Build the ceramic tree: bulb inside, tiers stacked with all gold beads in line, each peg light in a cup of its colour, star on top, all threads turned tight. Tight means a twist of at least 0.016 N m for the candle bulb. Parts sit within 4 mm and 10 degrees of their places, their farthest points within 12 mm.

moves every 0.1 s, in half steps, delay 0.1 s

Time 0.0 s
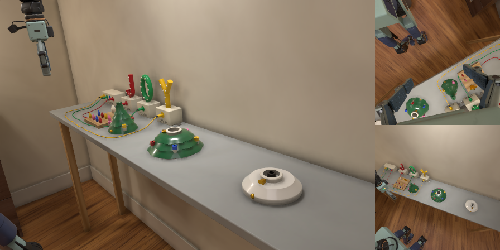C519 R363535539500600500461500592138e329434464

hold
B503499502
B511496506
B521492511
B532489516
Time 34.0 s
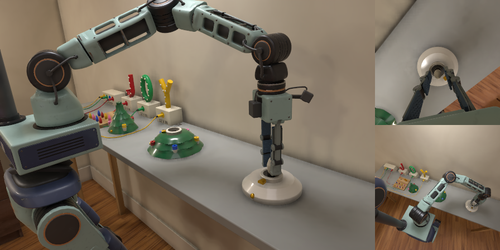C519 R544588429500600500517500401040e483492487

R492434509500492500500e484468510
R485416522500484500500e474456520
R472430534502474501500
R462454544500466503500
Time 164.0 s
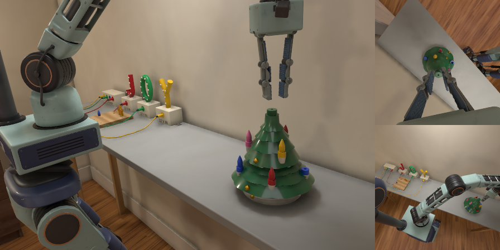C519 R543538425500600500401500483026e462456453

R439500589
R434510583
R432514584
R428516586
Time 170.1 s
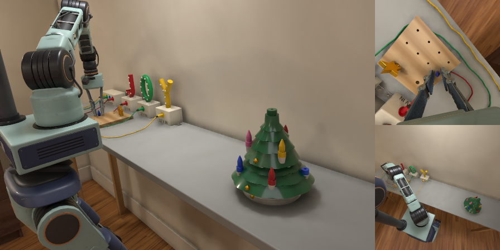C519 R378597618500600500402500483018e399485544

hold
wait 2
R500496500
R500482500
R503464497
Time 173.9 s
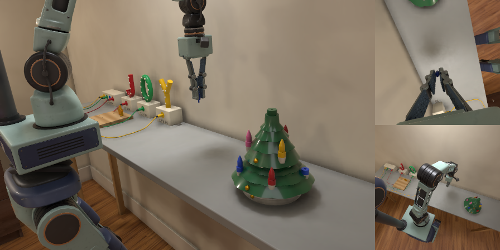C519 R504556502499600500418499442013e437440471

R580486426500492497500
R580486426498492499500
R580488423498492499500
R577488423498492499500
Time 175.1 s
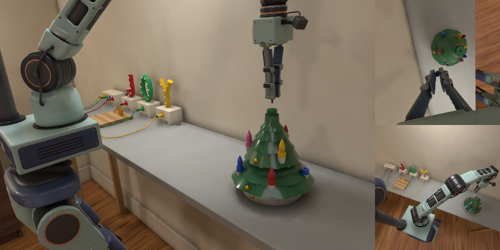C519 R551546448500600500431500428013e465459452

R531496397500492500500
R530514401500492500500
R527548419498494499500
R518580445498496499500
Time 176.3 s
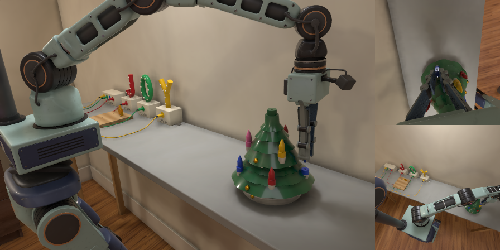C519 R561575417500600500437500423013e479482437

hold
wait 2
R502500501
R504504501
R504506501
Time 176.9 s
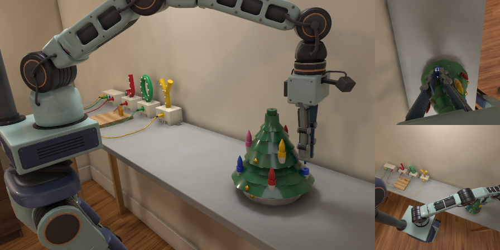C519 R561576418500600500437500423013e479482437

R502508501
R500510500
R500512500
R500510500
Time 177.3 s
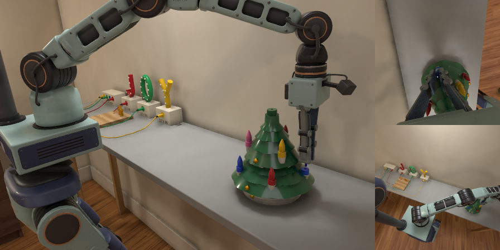C519 R562578418500600500437500423013e480483437

R498510499
R498510499
R500512500
R500502500
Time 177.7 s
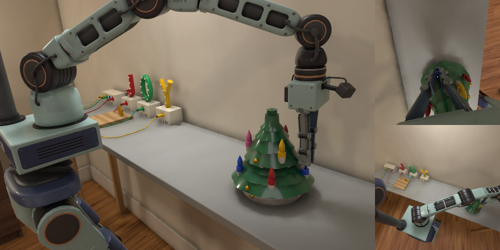C519 R562579418500600500437500423012e480484437

hold
hold
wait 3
R500494500
R498486499
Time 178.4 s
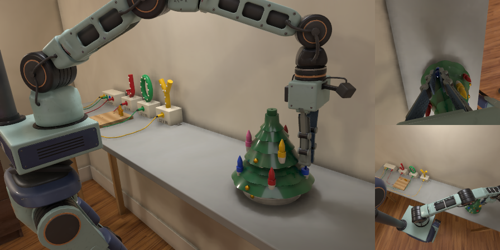C519 R562579418500600500437500423013e480484437

R497484497
R495490496
hold
hold
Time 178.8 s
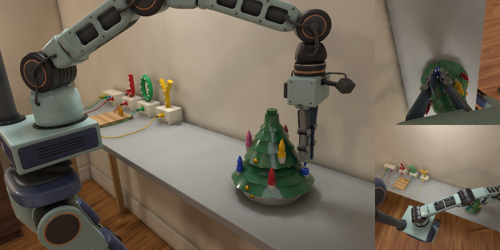C519 R561577417500600500437500423013e479482437

hold
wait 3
R503502503
R503506503
R503508503
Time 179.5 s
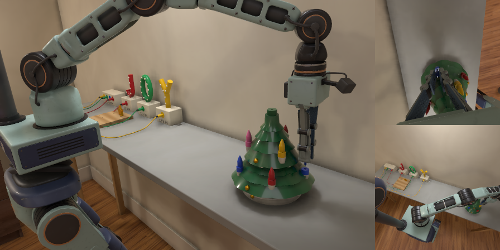C519 R561577417500600500437500423013e479482437

R500508500
R500508500
R500510500
R500510500
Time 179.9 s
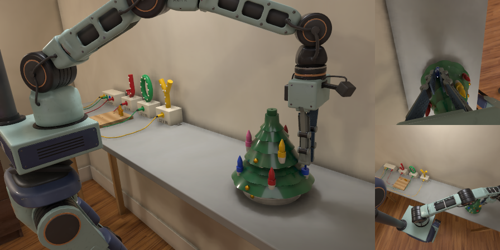C519 R562579418500600500437500423013e480483437

R500510500
R500508500
R500508500
R500508500
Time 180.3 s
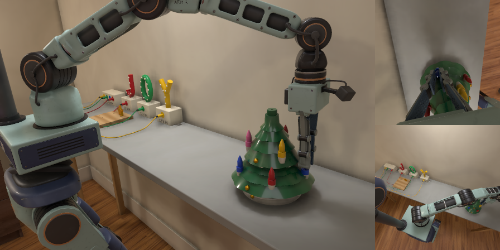C519 R562581418500600500437500423013e480484437

R500508500
hold
hold
R500500500500500500510
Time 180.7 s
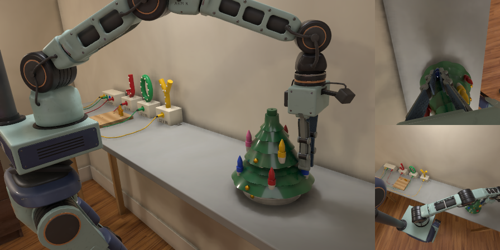C519 R562582418500600500437500423013e480485436

hold
hold
R500500500
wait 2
R500484500500500500507
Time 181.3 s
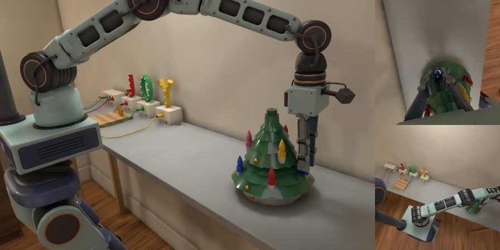C519 R562582418500600500437500423023e480485436

R500462500
R499432502
R497410503
R494398508
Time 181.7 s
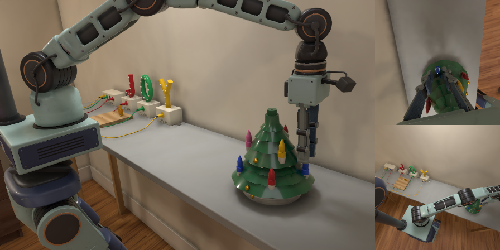C519 R561574418500600500437500423030e478481437

R487394513
R481398521
R475402528
R459420544502502501500
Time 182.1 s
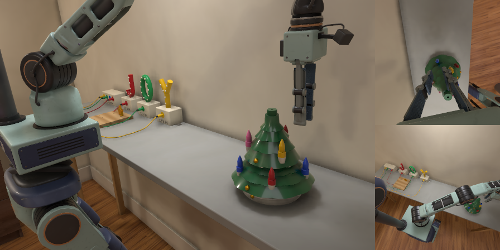C519 R559551420500600500437500423030e473472439

R445442559
R435476568500502500500
R430508575499504502500
R432526576
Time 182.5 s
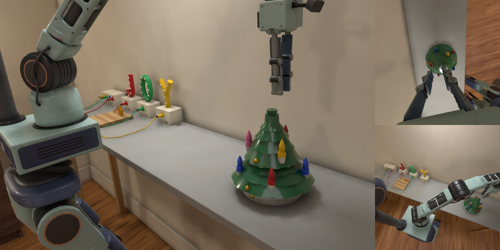C519 R548538432501600500436501423030e461456445

R433532574502502501500
R432534576502502501500
R432532579502502501500
R434528583502502501500
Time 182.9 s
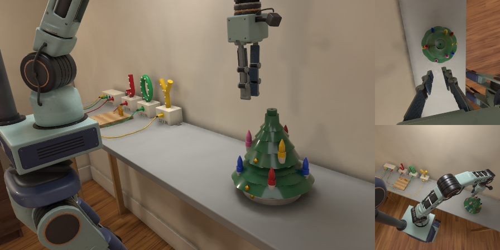C519 R532545449501600500434500425030e449446453

R433524580502504501500
R433522580
R432520584500502503500
R434518586500502503500
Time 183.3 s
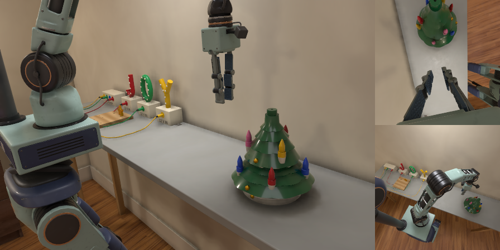C519 R518550467501600500433501426030e439440459

R437516582500502500500
R437516582500502500500
R436514587502502501500
R437514585502504501500
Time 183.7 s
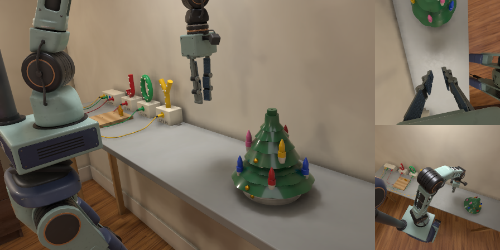C519 R503554485501600499431500427030e432437464

R434514586
R435514584502502501500
R436516587502502501500
R436516587502502501500
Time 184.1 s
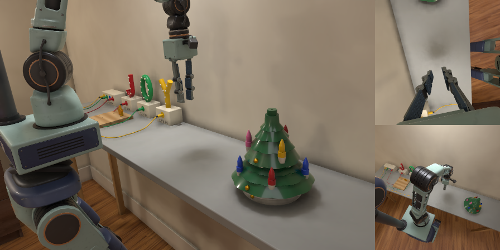C519 R489557504500600499430500429030e427436469

R435514584502502501500
R435514584502502501500
R434516586502502501500
R436516587502502501500
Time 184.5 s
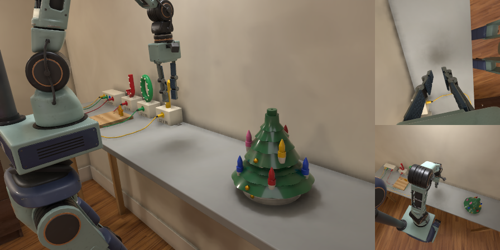C519 R475561523500600500429500430030e426436474

R437514585502504501500
R436514587
R436514587
R435516584500502500500
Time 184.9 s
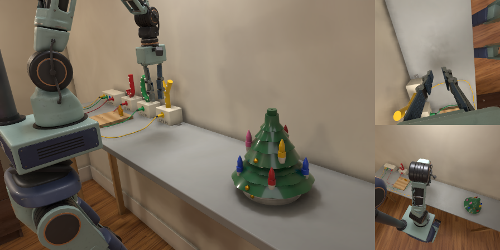C519 R460564542500600500427500432030e428438482

R435516584
R434514586503502500500
R434514586503504500500
R434514586
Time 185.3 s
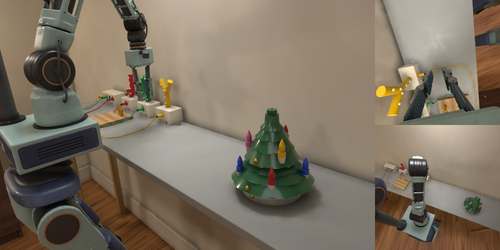C519 R446567560500600499426500433030e429443494

R437516585502502501500
R437516585502502501500
R435514584502502501500
R434514586503502500500
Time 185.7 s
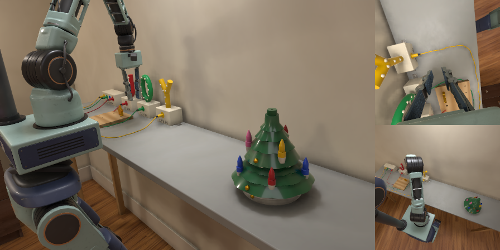C519 R431571579500600499425499434030e429450508

R435516584503502500500
R437520582502504501500
R441522581
R447524570
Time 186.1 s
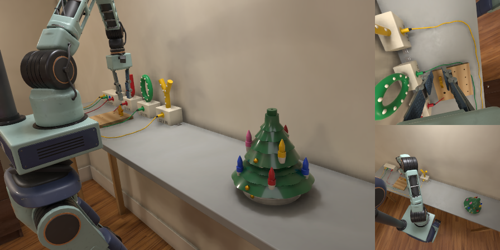C519 R417574598500600499423499436030e424460523

R459526554501502498500
R475524534
R489520517
R496510505
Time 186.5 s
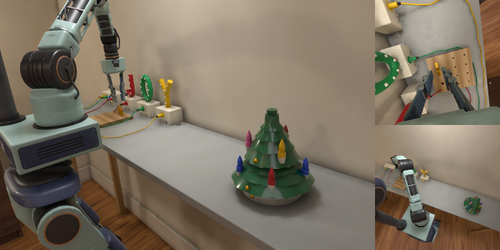C519 R408580610500600499422500437030e419470533

hold
hold
hold
hold
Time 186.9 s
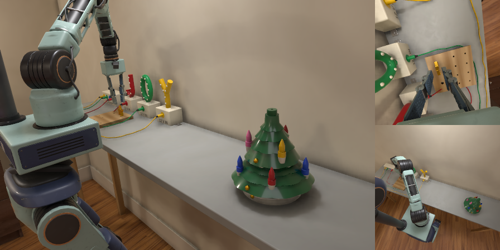C519 R407581610500600500422500437030e419470534

R500516500
R498532499
R498548499
R500552500
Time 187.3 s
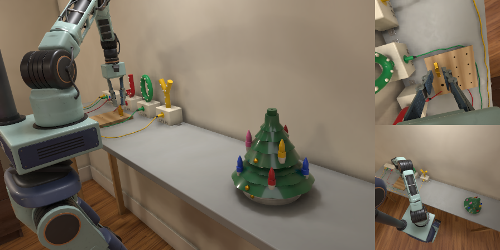C519 R407586610500600500422500437030e419472535

R500542500
R500526500
hold
R500504500
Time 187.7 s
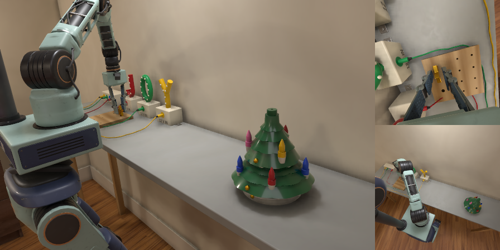C519 R407594610500600500422500437030e419476537

hold
hold
R501498498500498500478
hold
R500500500
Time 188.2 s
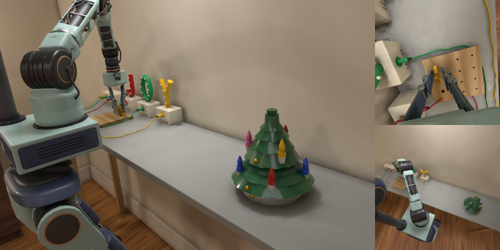C519 R407594610500600500423500436023e419476537

hold
hold
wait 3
R500498500
R500484500
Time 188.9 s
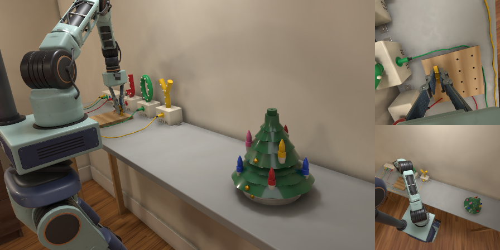C519 R407594610500600500423500436012e419476537

R504464495
R519444477
R535434453
R549440432
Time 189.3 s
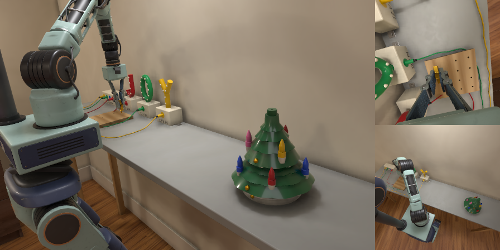C519 R410585607501600500423501436012e420471534

R557454423
R563466418
R566472414
R564476413
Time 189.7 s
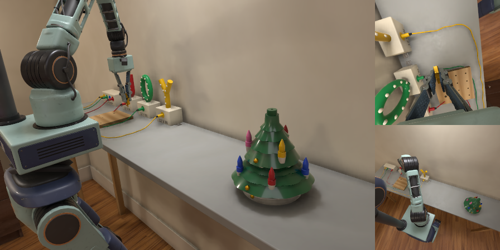C519 R423575589500600501423501436012e425456518

R563478415
R564478413
R566478412
R564478413
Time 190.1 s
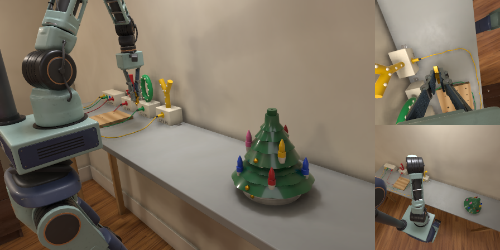C519 R437570570500600501423501436012e429447503

R564478413
R564476413
R567476413
R566478414
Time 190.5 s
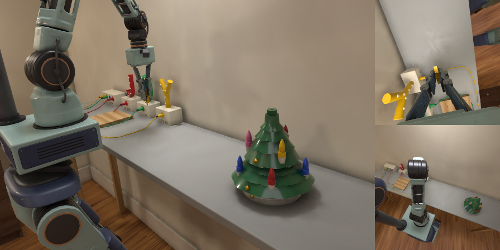C519 R451565551500600501423501436012e428440488

R564478413
R563478415
R564478413
R566476412
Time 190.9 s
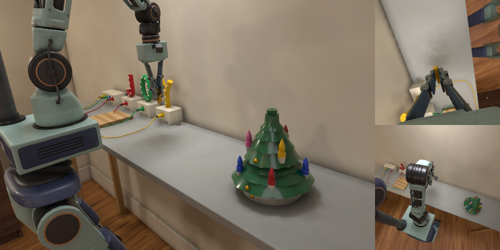C519 R466560532500600501423501436012e424436477

R566476412
R563478415
R566478414
R566478414
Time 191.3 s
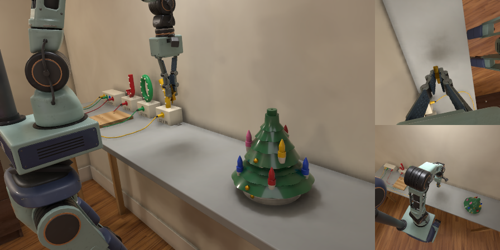C519 R480555513500600501423500436012e422435471

R566478412
R566478412
R564478413
R564476413
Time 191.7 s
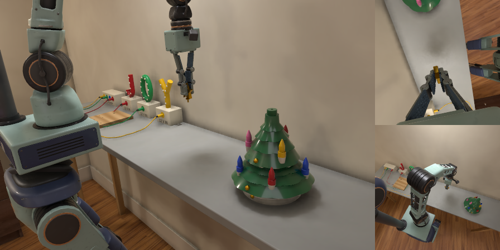C519 R495550494500600501423500436012e423435467

R564476413
R564478413
R566478414
R564478413
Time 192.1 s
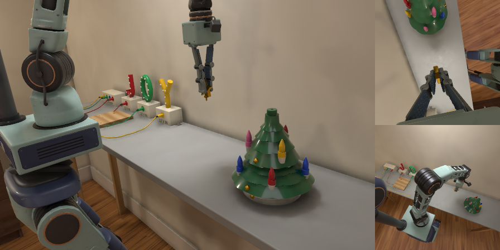C519 R509545475500600501423500436012e429437463

R563478415
R566478412
R567478413
R566478412
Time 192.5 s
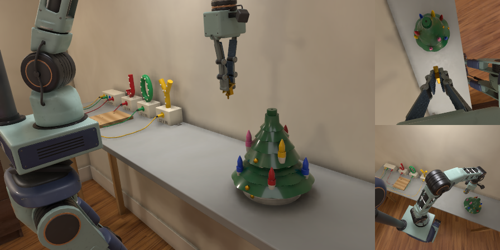C519 R523540456500600501423500436012e439440459

R564480413
R559486419
R556490427497500500500
R545498441
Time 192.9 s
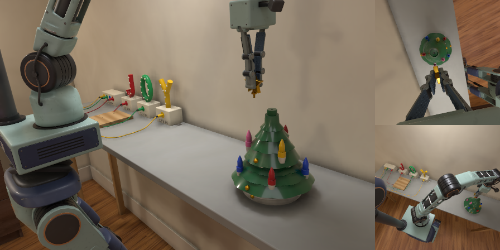C519 R537536437500600501423500436012e451447452

R533504455
R520510472
R511516486
hold
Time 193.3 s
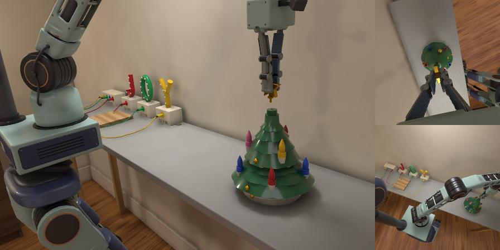C519 R544537429499600500423500436012e459454447

R501504498
hold
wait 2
R500502503
R500504503
